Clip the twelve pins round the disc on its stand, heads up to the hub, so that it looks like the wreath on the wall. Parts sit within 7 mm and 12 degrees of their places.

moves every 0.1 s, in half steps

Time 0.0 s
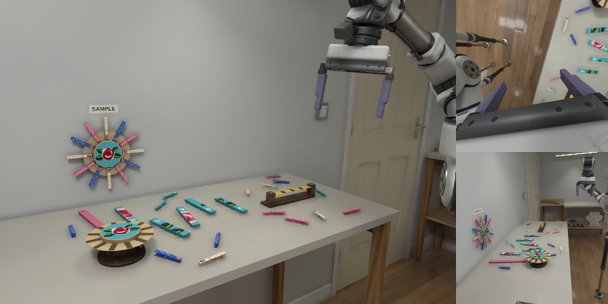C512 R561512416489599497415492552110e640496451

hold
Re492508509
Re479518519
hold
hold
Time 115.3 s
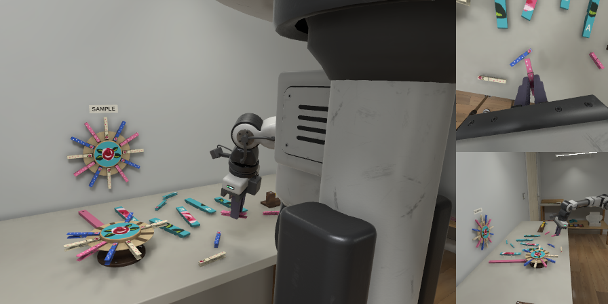C512 R504579438491595529546479586009e597525394

R380500413483492525500
R381500416481492524500
R383504416480494520500
R388508422486496515500e427518560
R402516430491496510500e422516554
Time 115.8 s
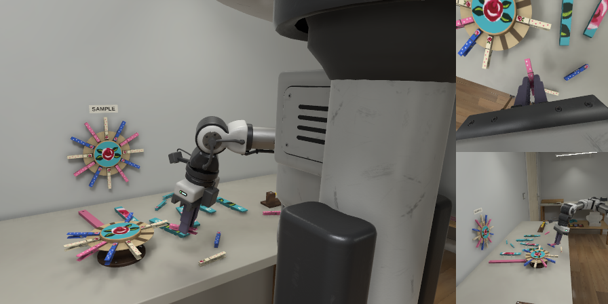C512 R475580418474595515544498590009e582529407

R430530451
R460542471498498501500
R485534488
hold
hold
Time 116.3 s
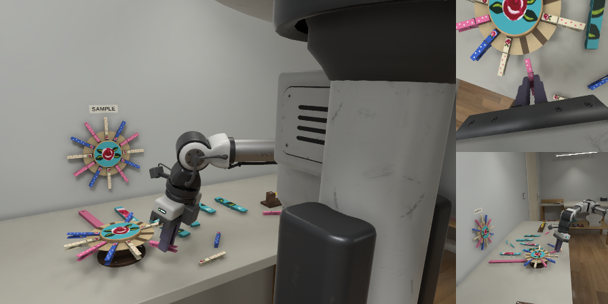C512 R467587412472595513543500590009e573533413

hold
hold
R500500502
R497498505500498500500
R492498506
R490500506
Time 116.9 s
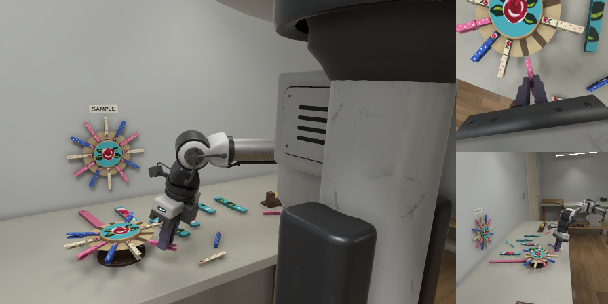C512 R467586413472595513542500591009e573532414

R491500504
R491500504
R488500505
R488500505
R490500506
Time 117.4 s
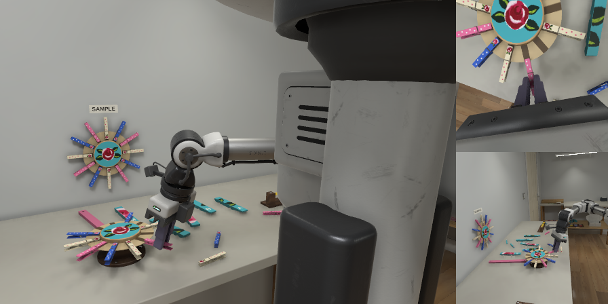C512 R464586414473595513542500591009e570532415

R488500505
R486500507
R482500508
R479502509
R481502510
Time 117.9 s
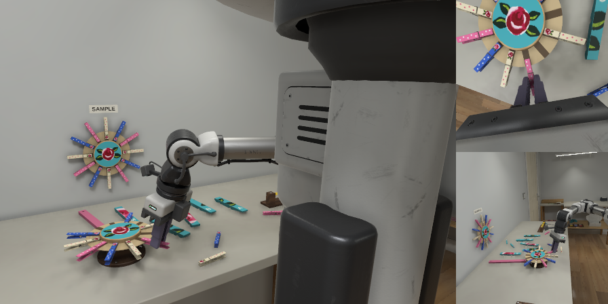C512 R462586415473596513542500591010e568532416

R486500507
R486500507
R482500508
R483500508
R486500507
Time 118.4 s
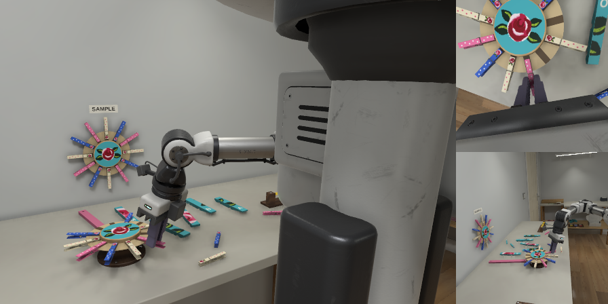C512 R459587416473596513542500591010e565532417

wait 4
R500500500500500500500
hold
hold
hold
R500500500500500500511
hold
hold
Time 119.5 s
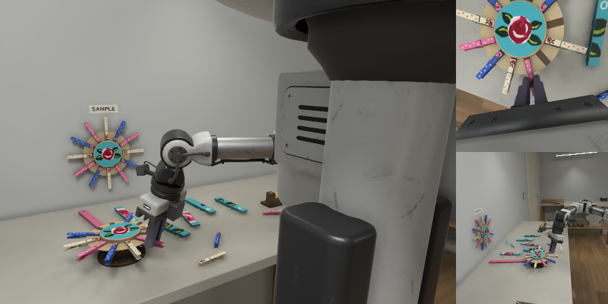C512 R459587416473595513542500591009e564532418

hold
hold
hold
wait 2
R507476506500510500500
R517456515498522500500
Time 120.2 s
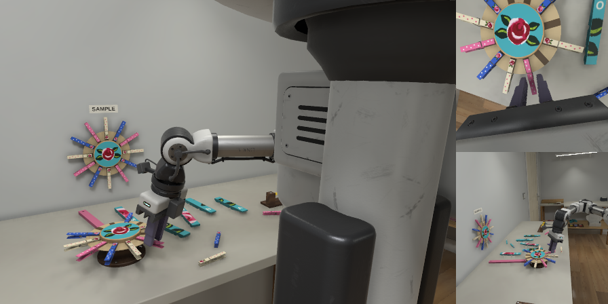C512 R460584417473595514546500589020e565531417

R543456534497542497500
R566476548497558495500
R582490558497572495500
R586496561499576498500
R589504564500578498500
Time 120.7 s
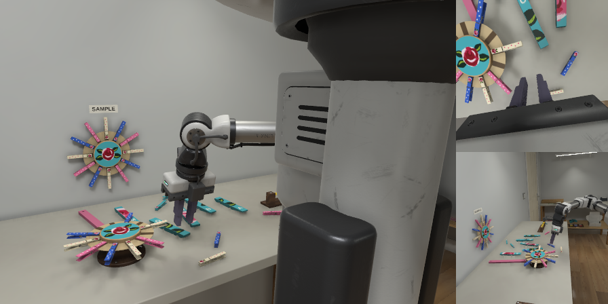C512 R477579430486596523585500552020e574524412

R587512562502576499500
R581524556504572499500
R568534548506566500500
R545546532506556501500
R524548519506544501500
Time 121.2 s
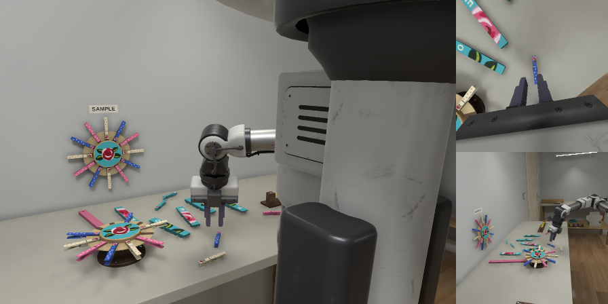C512 R493586441500595530600500502020e582524407

R511532507504524501500
hold
hold
R498500500500500500500
hold
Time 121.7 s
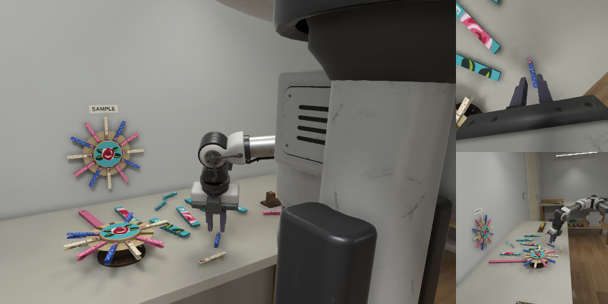C512 R494590442503595531600500491020e581525407

hold
R503514505
R504530509
R502542507
R500540502
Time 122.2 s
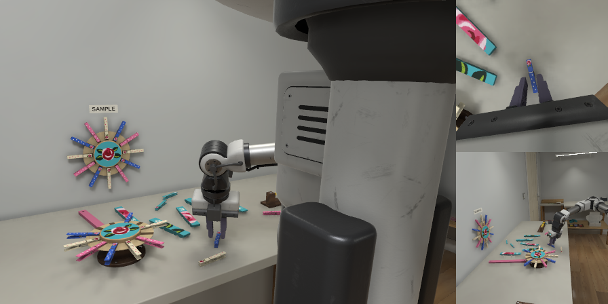C512 R495595443503595531600500491020e581528408

R500528500
R500516500
hold
R500504500
hold
hold
R500504500500500500480
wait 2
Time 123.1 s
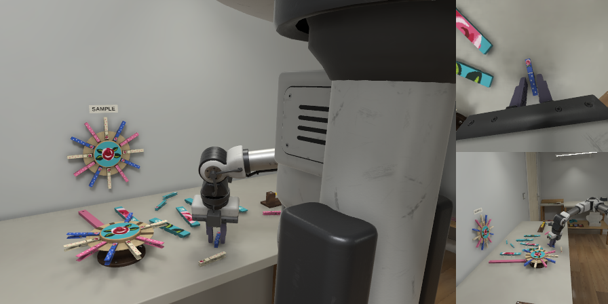C512 R495598443503595532600500491020e581529408

hold
hold
hold
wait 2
R498476500498492500500
R498450500496482499500e506482491
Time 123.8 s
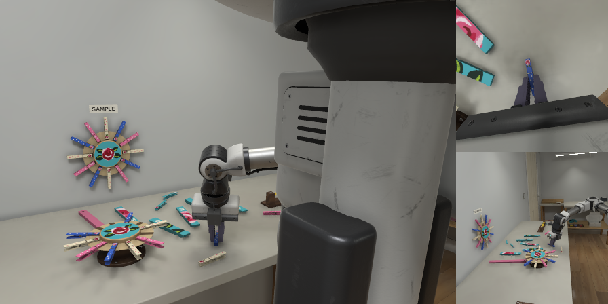C512 R495595443502595531600499494009e581529408

R496436499493460496500
R493440496489440495500
R482446491487426495500
R473452485488422497500
R460462477492420500500
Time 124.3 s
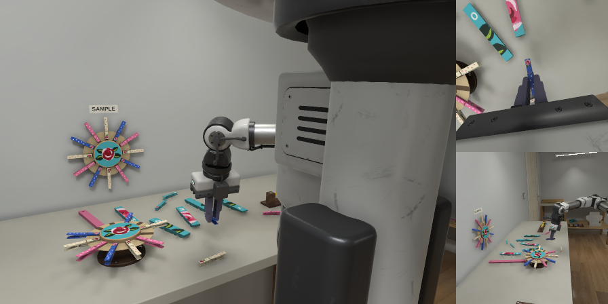C512 R492583441493597522591498541009e583524406

R453472474493418502500
R448486470495418505500
R446494470497418505500
R446502468500418508500
R446504468503420511500
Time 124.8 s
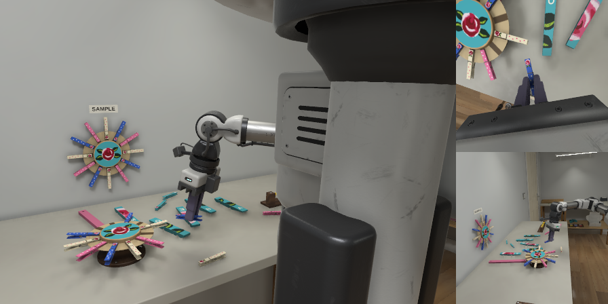C512 R478579433477597506536502593009e579529409

R452512471505426514500
R458518477505432512500e486552513
R473532485504450509500
R485540492502468507500
R497530497501484504500
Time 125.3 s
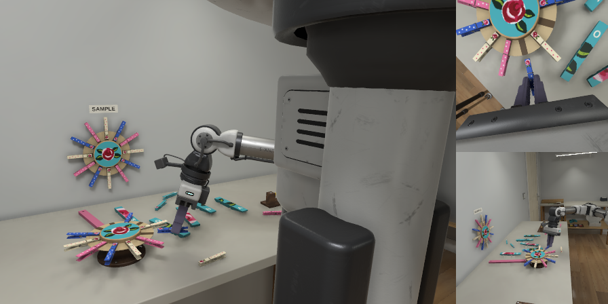C512 R470585429469595497493501600009e576541412

R500514500501494502500
R500502500
hold
hold
R498500500
R496500499
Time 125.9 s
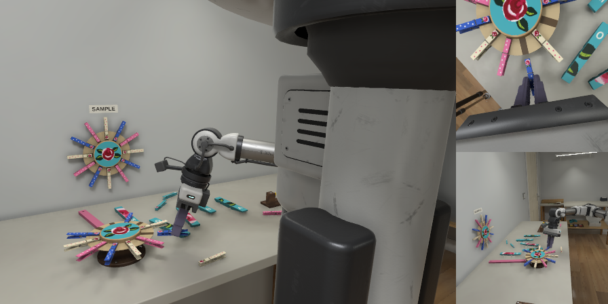C512 R470586429468595497491500600009e576542412

R492500498
R490500498
R488500497
R488500499
R488500499
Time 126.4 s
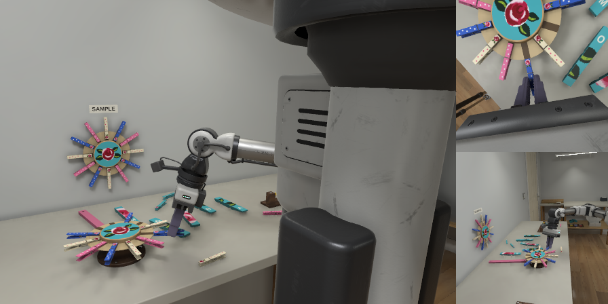C512 R468586428468595497491500600009e574542413

R490500499
R490500499
R488500499
R484500498
R481502495
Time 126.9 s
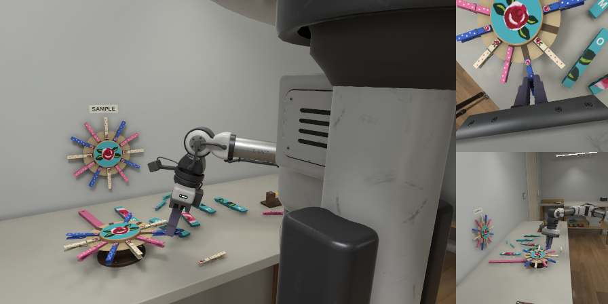C512 R467586429469595497491500600009e572541414

R477502494
R475502494
R482500497
R486500498
R484500498
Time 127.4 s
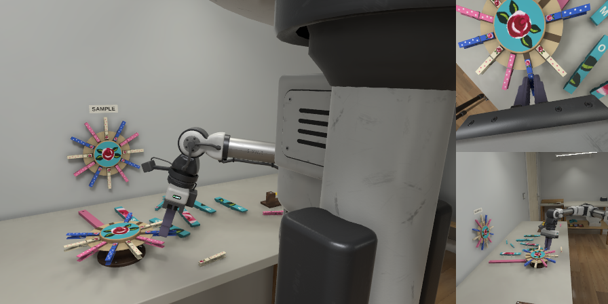C512 R463587428468595497491500600010e570541416

R482500497
hold
R490500498
hold
hold
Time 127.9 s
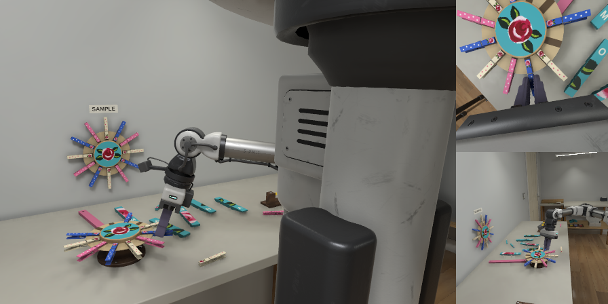C512 R461587428468595497491500600009e568541416

R496500499
R500500500500500500500
hold
hold
hold
R500500500500500500511
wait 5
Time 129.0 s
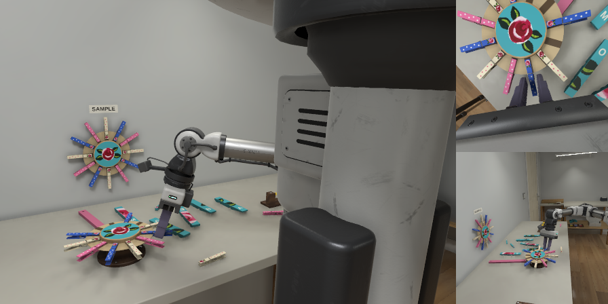C512 R461587428468595497491500600020e568541416

hold
hold
R507476498503496495500
R518454494507490489500
R549454488514478477500
R581474483519468466500
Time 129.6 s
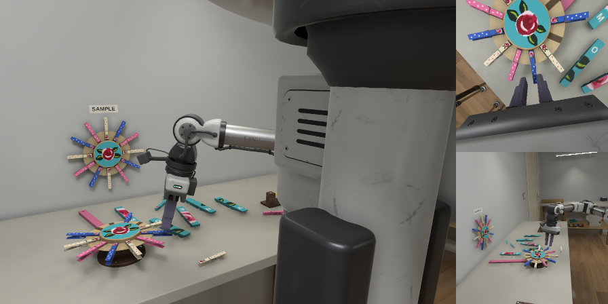C512 R465580426476597500484496599020e568534416

R604492481522460456500
R608504480521460452500
R601522483516460453500
R586536485513464456500
R559548488508470461500
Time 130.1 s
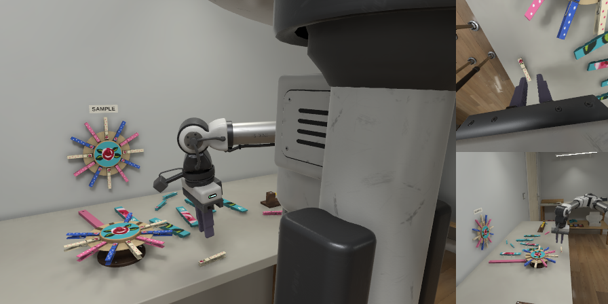C512 R489583422511598513450494586020e573521412

R533550494506476469500
R511536497503486480500
hold
hold
hold
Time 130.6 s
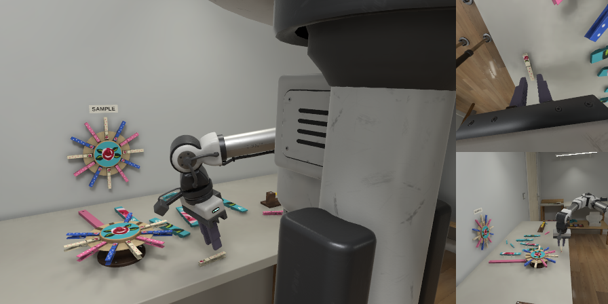C512 R494589421524595518440500580020e568520414

R506516501
R512532503500500502500
R510542502
R504538501
R500528500
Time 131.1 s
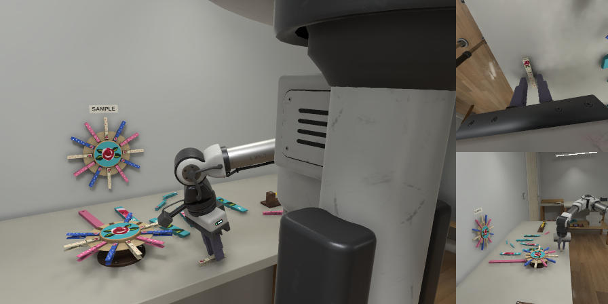C512 R495596421524596518440500580020e570523414

R500516500
hold
hold
R500502500498500500480
hold
